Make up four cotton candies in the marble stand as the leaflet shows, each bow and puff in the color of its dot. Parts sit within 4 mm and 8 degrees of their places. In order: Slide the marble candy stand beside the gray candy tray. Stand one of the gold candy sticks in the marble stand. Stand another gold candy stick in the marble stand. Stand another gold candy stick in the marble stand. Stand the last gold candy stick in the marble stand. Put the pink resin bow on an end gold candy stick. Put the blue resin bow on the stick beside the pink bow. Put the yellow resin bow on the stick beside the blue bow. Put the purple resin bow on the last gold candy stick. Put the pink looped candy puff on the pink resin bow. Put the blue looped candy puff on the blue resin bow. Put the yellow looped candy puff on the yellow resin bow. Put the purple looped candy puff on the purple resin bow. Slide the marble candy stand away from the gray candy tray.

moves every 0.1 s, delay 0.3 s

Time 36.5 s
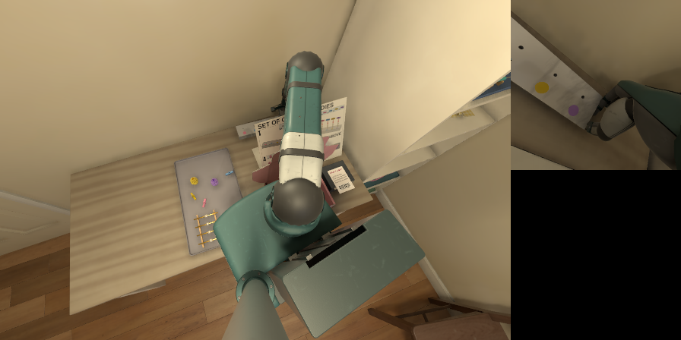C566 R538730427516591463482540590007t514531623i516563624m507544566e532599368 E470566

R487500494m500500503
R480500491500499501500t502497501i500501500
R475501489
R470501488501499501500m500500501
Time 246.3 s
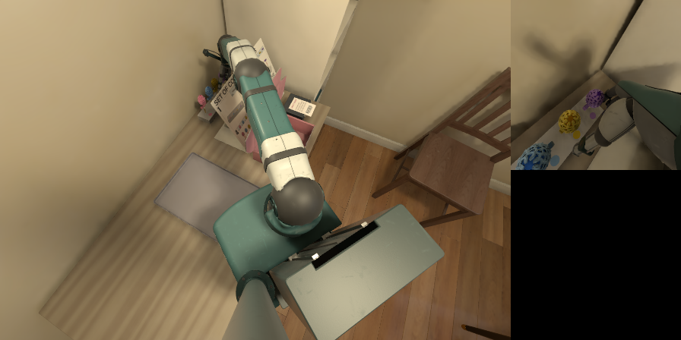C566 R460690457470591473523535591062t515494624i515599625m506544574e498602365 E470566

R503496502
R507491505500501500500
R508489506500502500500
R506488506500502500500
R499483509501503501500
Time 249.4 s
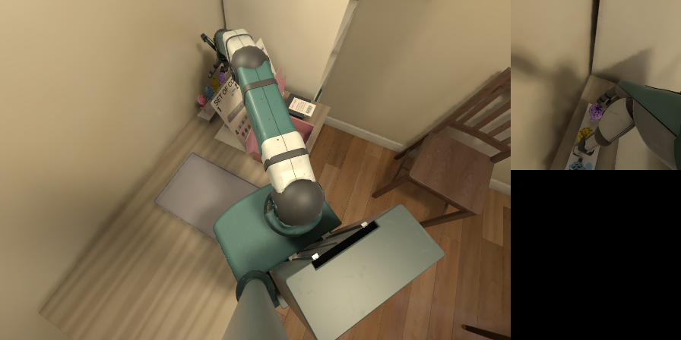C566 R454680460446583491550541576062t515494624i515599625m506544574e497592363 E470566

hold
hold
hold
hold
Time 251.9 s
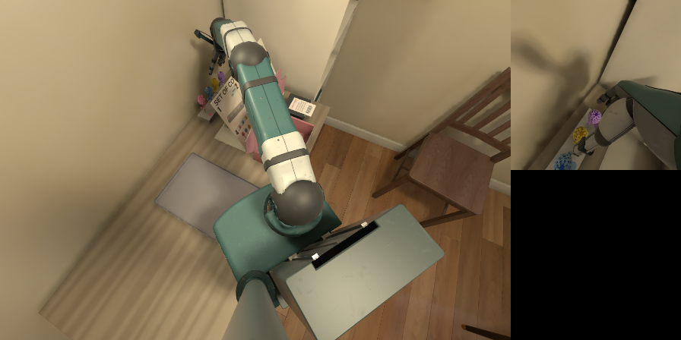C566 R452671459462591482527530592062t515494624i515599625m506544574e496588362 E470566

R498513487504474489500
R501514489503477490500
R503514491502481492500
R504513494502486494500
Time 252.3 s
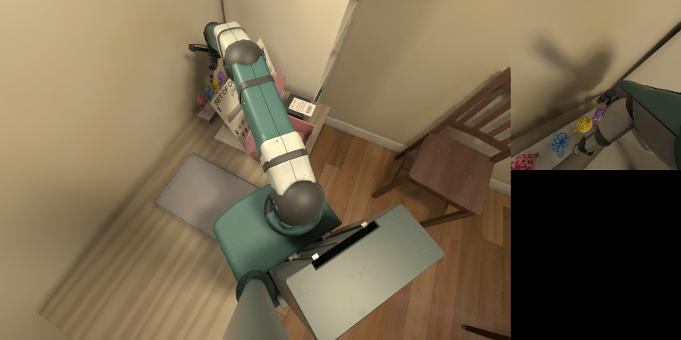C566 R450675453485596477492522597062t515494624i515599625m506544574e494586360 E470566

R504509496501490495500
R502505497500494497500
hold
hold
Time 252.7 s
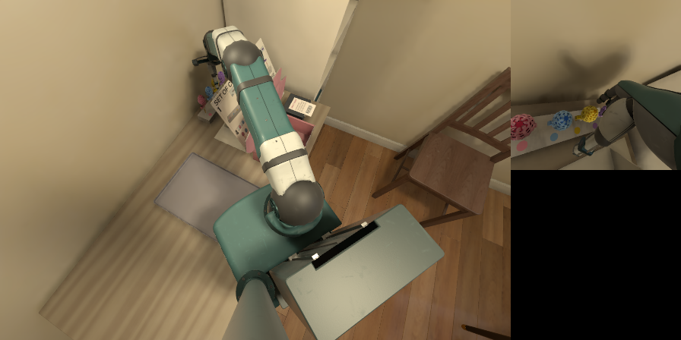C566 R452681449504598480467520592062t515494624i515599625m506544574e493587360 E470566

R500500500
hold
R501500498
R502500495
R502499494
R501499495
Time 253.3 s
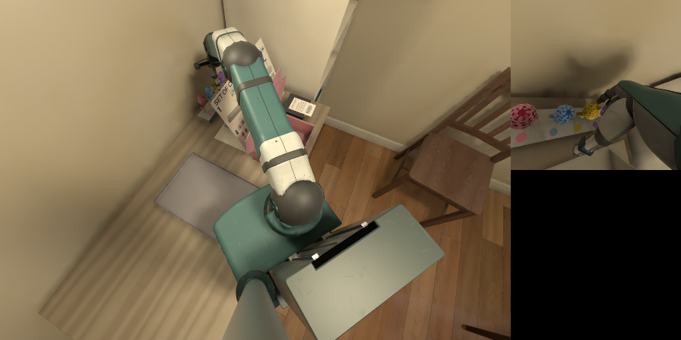C566 R452682448508598480463521590062t515494624i515599625m506544574e493587360 E470566

R501500496
R501500497
R501499498
R501500498
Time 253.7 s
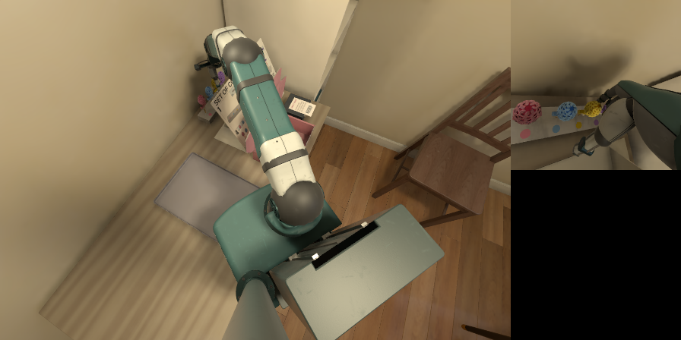C566 R453682446508598480463521590062t515494624i515599625m506544574e493584359 E470566

hold
R500500500
hold
hold
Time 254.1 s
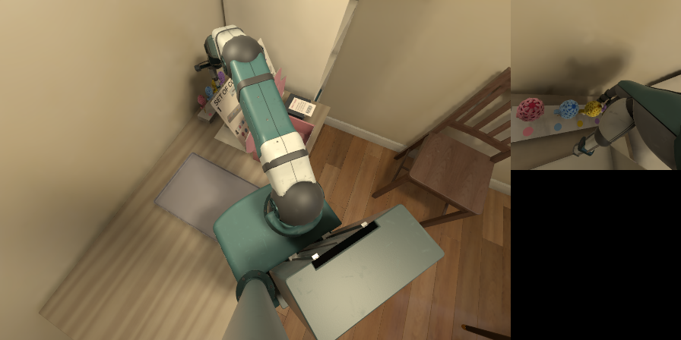C566 R453682445508598480463521590062t515494624i515599625m506544574e493583359 E470566

hold
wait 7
R499500501
R499500503
R499500504
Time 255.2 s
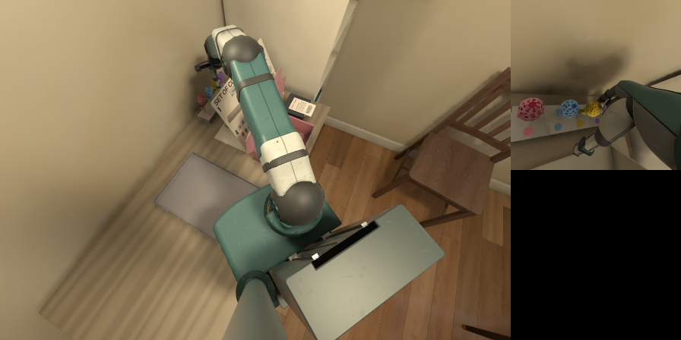C566 R453682445508598480463521590062t515494624i515599625m506544574e493583359 E470566

R499500504
hold
R500500500
hold
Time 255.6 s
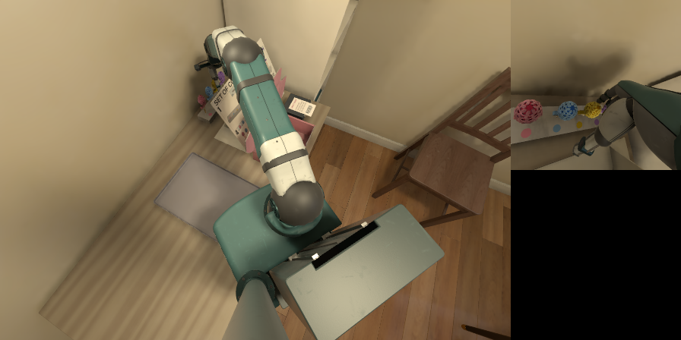C566 R453682446508598480463521590062t515494624i515599625m506544574e493584359 E470566

hold
hold
R498495502
R496490503500499500500
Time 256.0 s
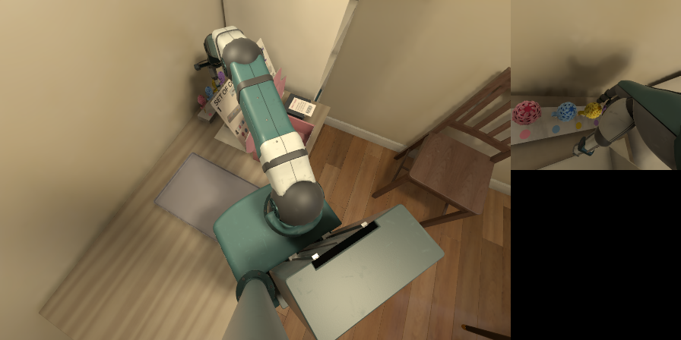C566 R453682447508598480463521590062t515494624i515599625m506544574e493585359 E470566

R495488503
R496488502
R496487498499499499500
R496488493497498498500
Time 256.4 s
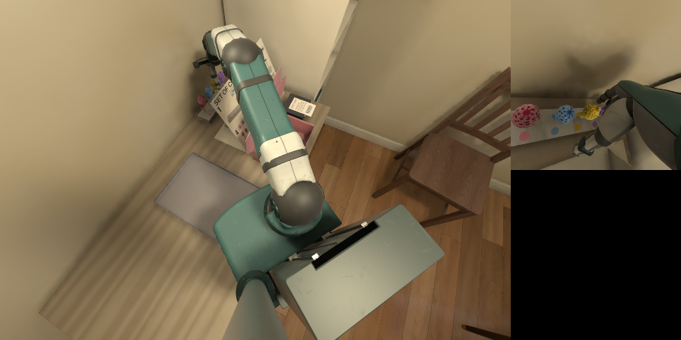C566 R452679448508598481462521590062t515494624i515599625m506544574e493585359 E470566

R497493486495497497500
R498500481493497496500
R500507481492499496500
R503512483492500497500
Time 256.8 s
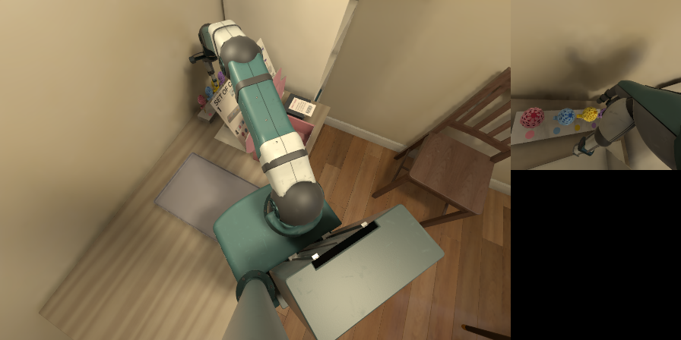C566 R450674446510597478460525589062t515494624i515599625m506544574e492583358 E470566

R505513487493501497500
R504511491494502498500
R503506495
hold
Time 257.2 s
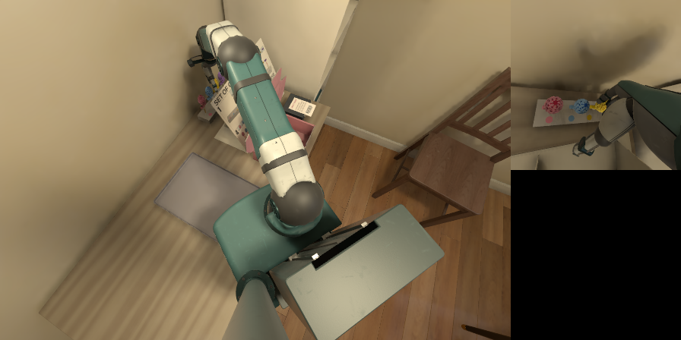C566 R451678437516593467461536584062t515494624i515599625m506544574e491582357 E470566

R500499500499500500500
hold
hold
R499501498
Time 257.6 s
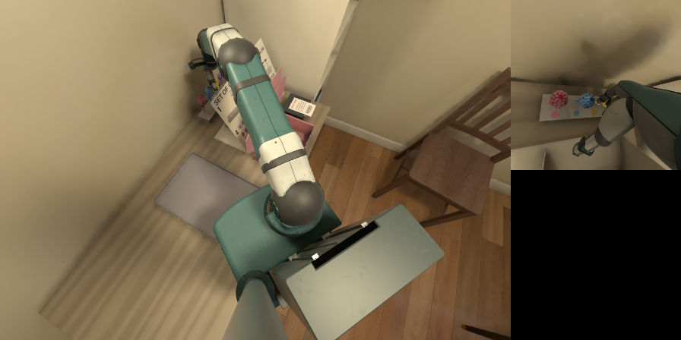C566 R452680435516592463463540584062t515494624i515599625m506544574e491584358 E470566

R498500496500499500500
R497500496
R497500497
R498500497
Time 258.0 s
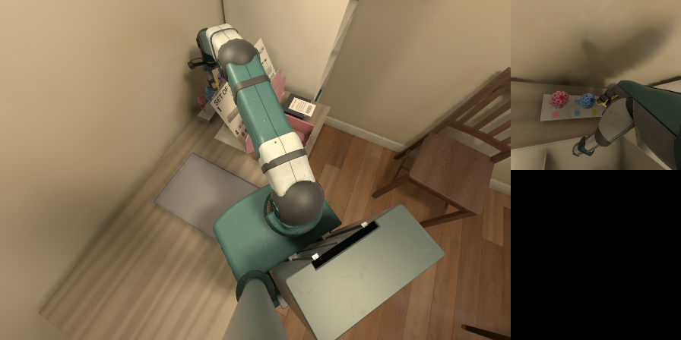C566 R452680435517591463463541583062t515494624i515599625m506544574e490585358 E470566

R499499497500499500500
hold
R500500499
hold
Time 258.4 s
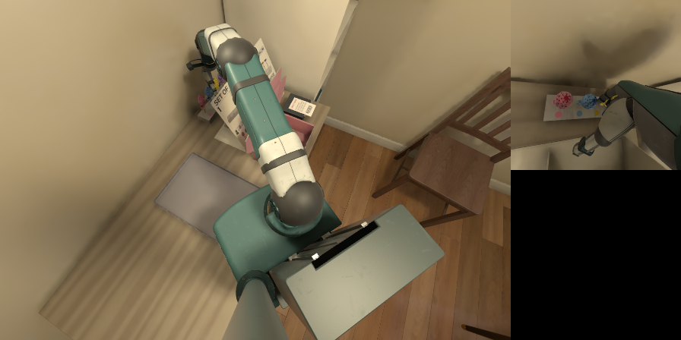C566 R451680433517591463462541583062t515494624i515599625m506544574e490583357 E470566

hold
hold
R499500499
hold
hold
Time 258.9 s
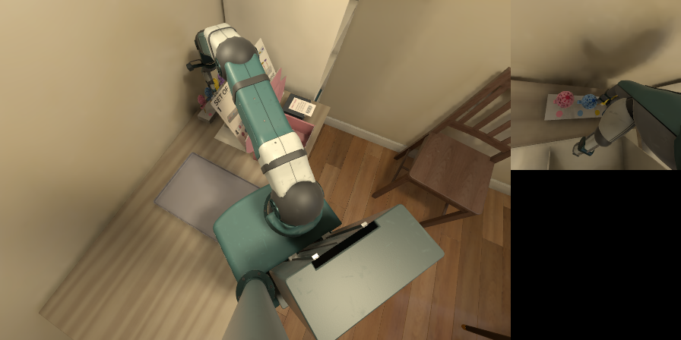C566 R450680433517591463461541583062t515494624i515599625m506544574e490583357 E470566

hold
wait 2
R501500501
R502500502
R502500503
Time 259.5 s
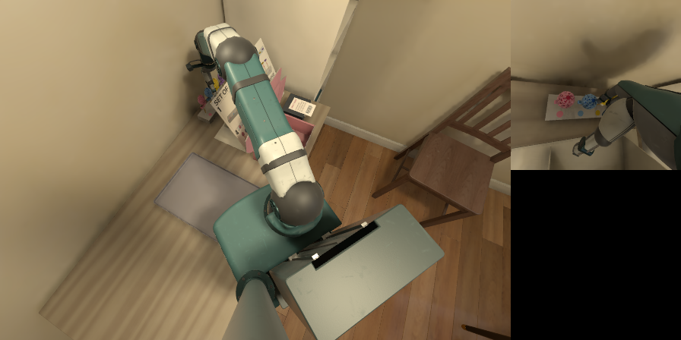C566 R450680433517591463461541583062t515494624i515599625m506544574e490583357 E470566

R501499504500501500500
R502499504
hold
hold
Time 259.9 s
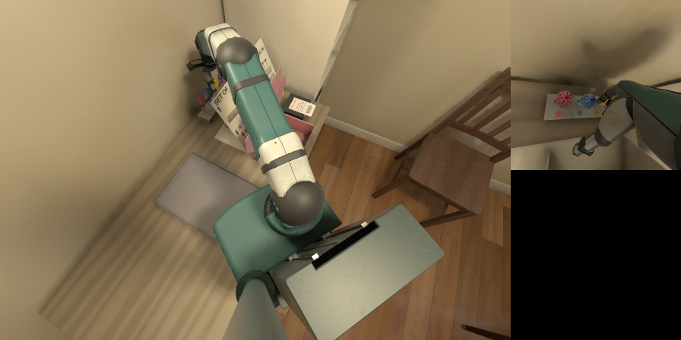C566 R451680433517591463461541583062t515494624i515599625m506544574e490583357 E470566

hold
R495495503
R491488506
R488481501500501501500
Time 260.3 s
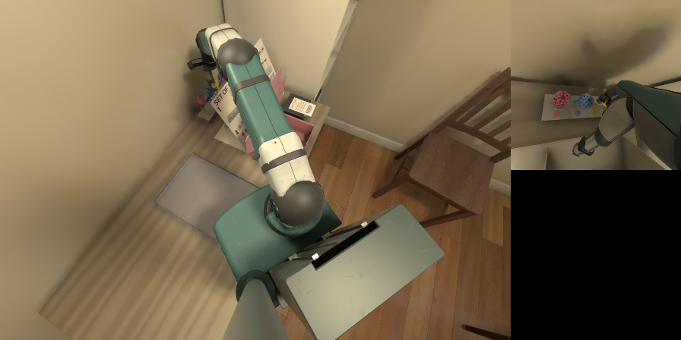C566 R451680435517591463462541583062t515494624i515599625m506544574e490584358 E470566

R487476493501502501500
R488476482501503502500
R489483474501502502500
R488501476501496500500
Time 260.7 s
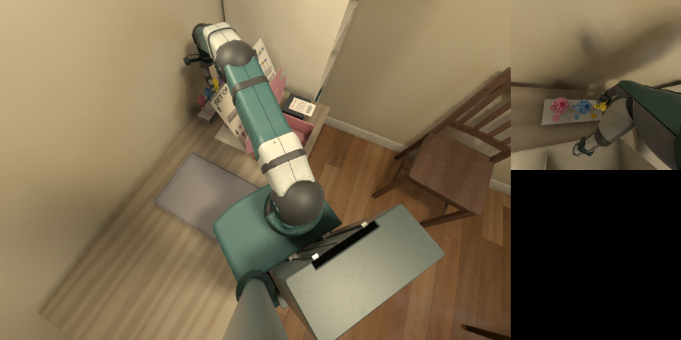C566 R448675435516591463462541583062t515494624i515599625m506544574e489584357 E470566

R488519483500491498500
R490525492499492498500
R494521498499495498500
R499516497499497499500
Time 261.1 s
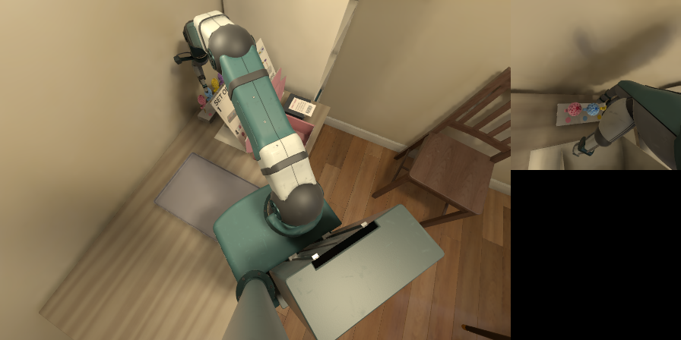C566 R443669427514592465461538584062t515494624i515599625m506544574e488573352 E470566

R500512496
R500506497
hold
hold
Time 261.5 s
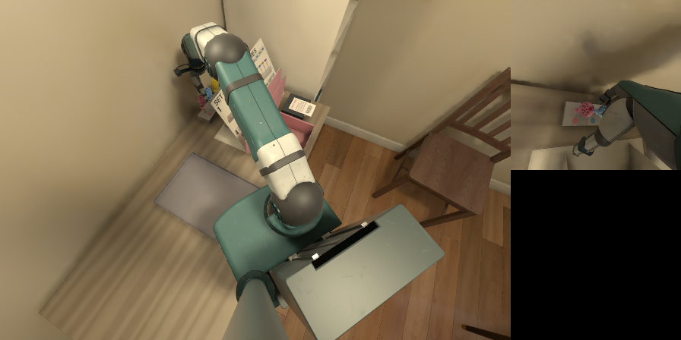C566 R440678424520591465455541579062t515494624i515599625m506544574e485578353 E470566

R500499497
R500499495
R500499494500499500500
R501500495
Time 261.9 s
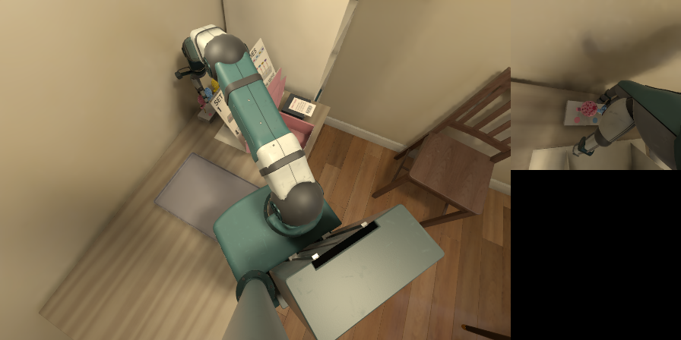C566 R440680423520591465455541579062t515494624i515599625m506544574e485579353 E470566

R501500496
R501499497
R501499497
R501500498
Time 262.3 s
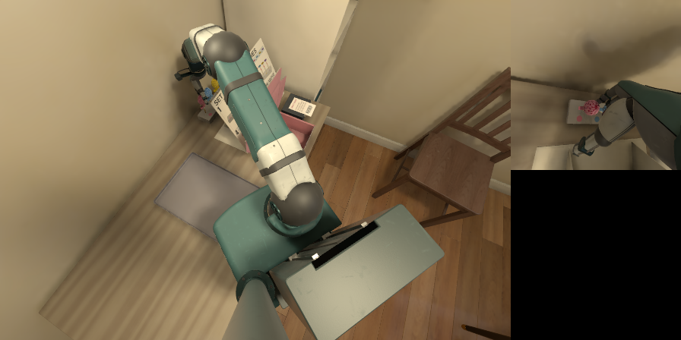C566 R441680421520591465454541579062t515494624i515599625m506544574e485576352 E470566

hold
hold
hold
hold
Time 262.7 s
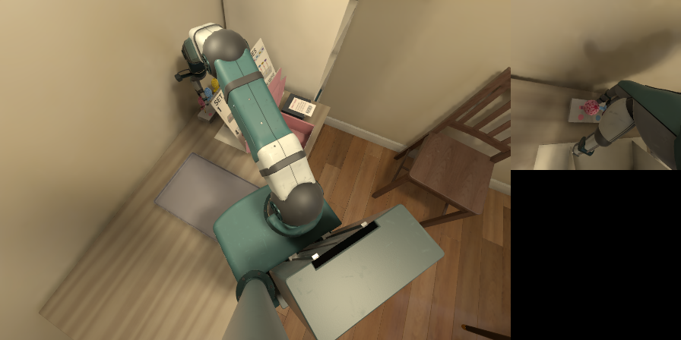C566 R441679420520591465454541579062t515494624i515599625m506544574e485575351 E470566

hold
R500500499
hold
hold
hold
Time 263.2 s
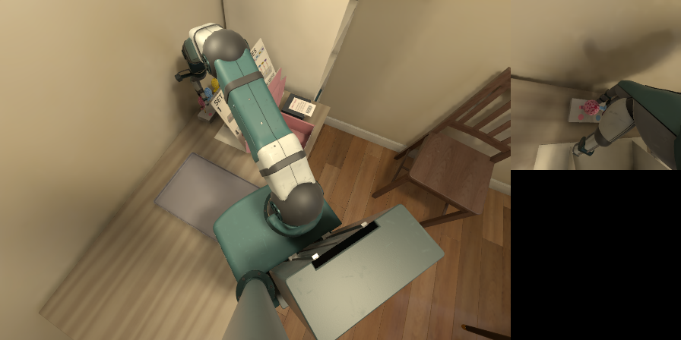C566 R441679420520591465454541579062t515494624i515599625m506544574e485575351 E470566

R500500501
hold
R500500502
R499500503
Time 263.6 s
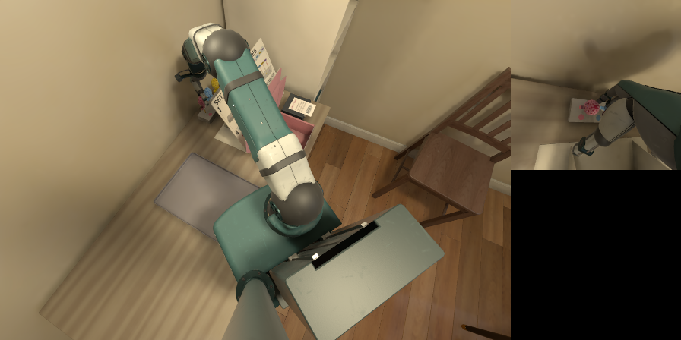C566 R441679420520591465454541579062t515494624i515599625m506544574e485575351 E470566

R499500504
R499500504
hold
hold
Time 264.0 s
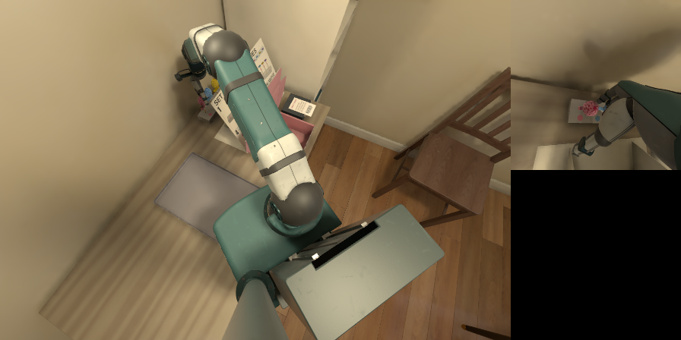C566 R441680421520591465454541579062t515494624i515599625m506544574e485576351 E470566

hold
R500493503
R501486506500501500500
R504481508501501501500
R506480511502501501500
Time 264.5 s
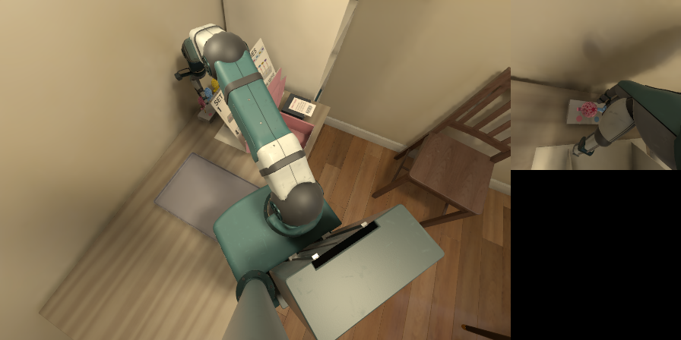C566 R440680422521591465454541579062t515494624i515599625m506544574e485577352 E470566

R511482522505502503500
R515489533508504504500
R517502540508506504500
R518515542507506504500
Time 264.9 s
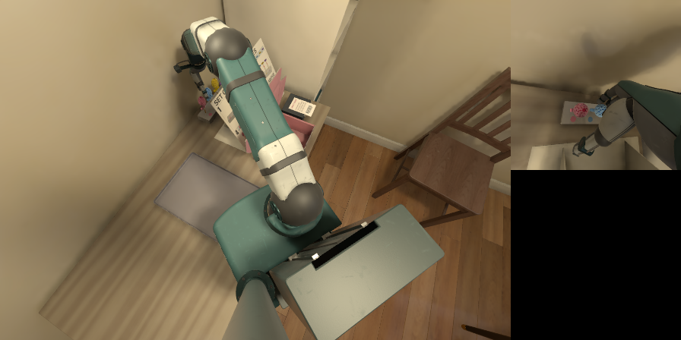C566 R442672425519592466455539580062t515494624i515599625m506544574e487575352 E470566

R519524537507506503500
R520526529506505503500
R517519515504504502500
R512512503502502501500
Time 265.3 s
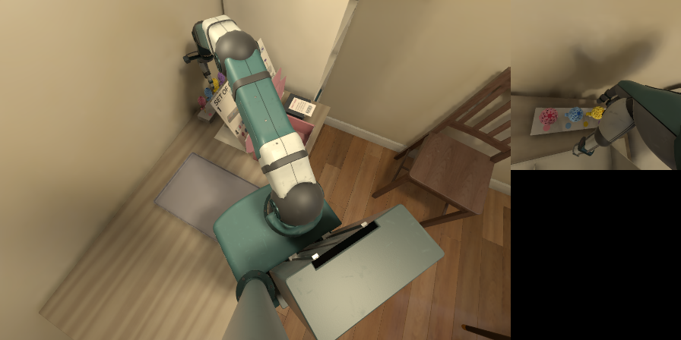C566 R448672442512596475460528587062t515494624i515599625m506544574e491580357 E470566

R510507497501501500500
R508505496501501500500
R505502497
hold
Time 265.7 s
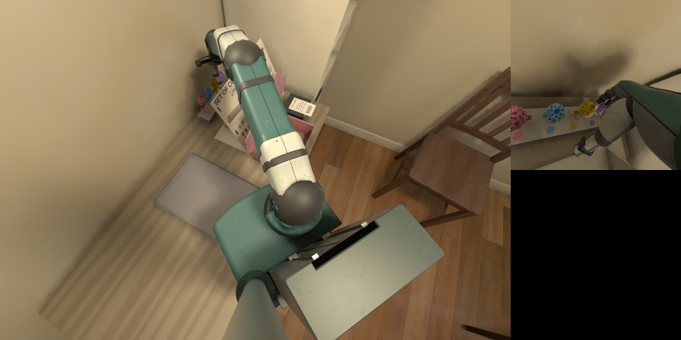C566 R455681449508598480464521591062t515494624i515599625m506544574e494586360 E470566

hold
hold
R496500501
R492500501500499500500
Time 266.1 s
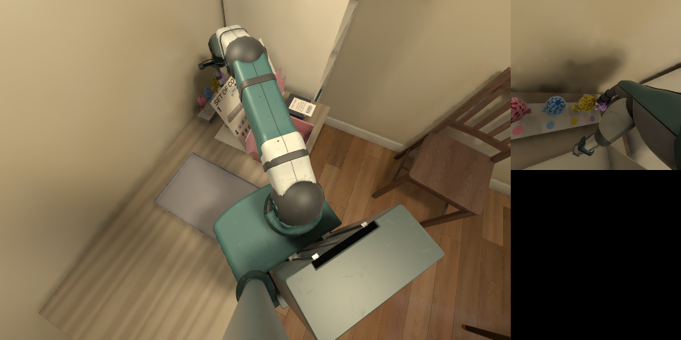C566 R457682448507598481465521591062t515494624i515599625m506544574e495584360 E470566

R492501500
R494500500500499500500
hold
R499500500
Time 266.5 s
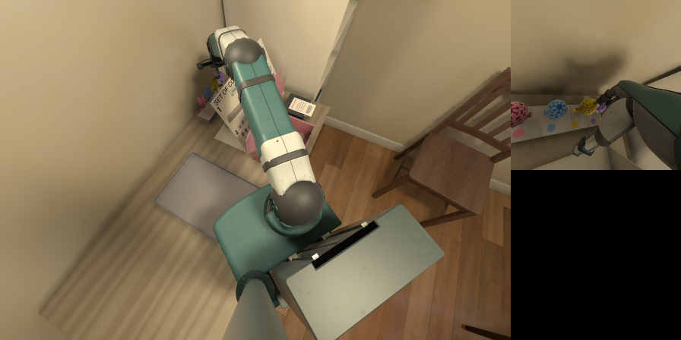C566 R455682448508598481464521591062t515494624i515599625m506544574e494585360 E470566

hold
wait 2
R500499498
R499499495
R500499494
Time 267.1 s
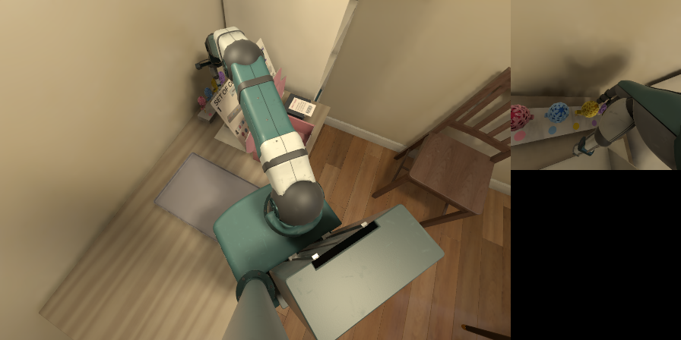C566 R454682448508598481463521591062t515494624i515599625m506544574e493586360 E470566

R501500495
R501500496500499500500
R500500497
R500500498
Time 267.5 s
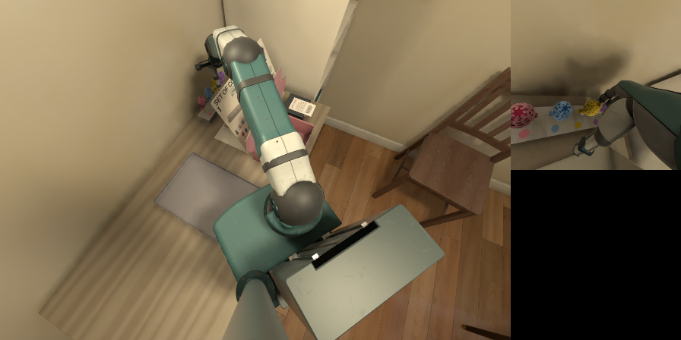C566 R454682447508598481463521591062t515494624i515599625m506544574e493584359 E470566

R500500499
hold
hold
hold
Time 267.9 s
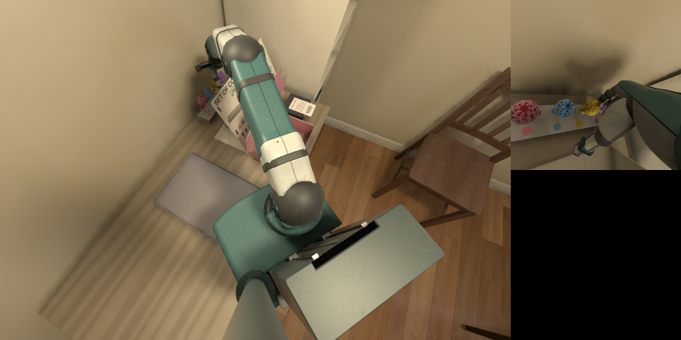C566 R454682445508598481463520590062t515494624i515599625m506544574e493583359 E470566

hold
R500500499
R501500499
hold
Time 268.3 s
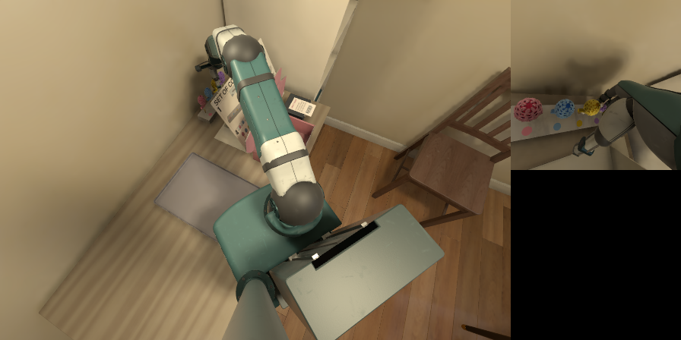C566 R454682445508598481463521590062t515494624i515599625m506544574e493583359 E470566

hold
hold
hold
hold
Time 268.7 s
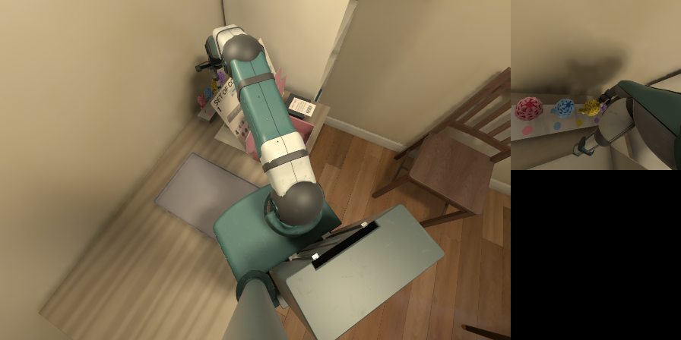C566 R454682445508598481463521590062t515494624i515599625m506544574e493582359 E470566

hold
R500500502
R500500503
R499500504
R499499504
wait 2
